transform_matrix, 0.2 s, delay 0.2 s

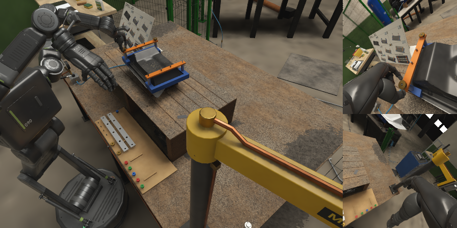R 429 71 639, 0 0 -100, 100 0 0, 96, tips 15 -12 123, 21 106 124, 4 106 125, -13 107 122, -28 104 102. L 152 658 399, 1 1 -100, 19 -98 -1, 15, tips 11 -26 124, 19 -69 125, 7 -45 69, -10 -42 62, -22 -41 56. Base. Camera 885 -399 1090, -27 63 -73, 94 33 -5
right matrix: 0.000 1.000 -0.003 0.429 1.000 0.000 -0.004 0.071 -0.004 -0.003 -1.000 0.639; gripper: 0.096; thumb: 0.015 -0.012 0.123; index: 0.021 0.106 0.124; middle: 0.004 0.106 0.125; ring: -0.013 0.107 0.122; little: -0.028 0.104 0.102
left matrix: 0.982 0.190 0.006 0.152 0.190 -0.982 0.011 0.658 0.008 -0.009 -1.000 0.399; gripper: 0.015; thumb: 0.011 -0.026 0.124; index: 0.019 -0.069 0.125; middle: 0.007 -0.045 0.069; ring: -0.010 -0.042 0.062; little: -0.022 -0.041 0.056
base: 0.000 0.000 0.000

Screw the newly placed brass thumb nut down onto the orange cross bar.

right matrix: 0.000 1.000 -0.005 0.429 1.000 0.000 -0.004 0.071 -0.004 -0.005 -1.000 0.639
left matrix: 0.982 0.190 0.007 0.152 0.190 -0.982 0.011 0.659 0.009 -0.009 -1.000 0.399; gripper: 0.000; thumb: 0.015 -0.036 0.123; index: 0.015 -0.059 0.124; middle: 0.007 -0.045 0.068; little: -0.021 -0.041 0.055
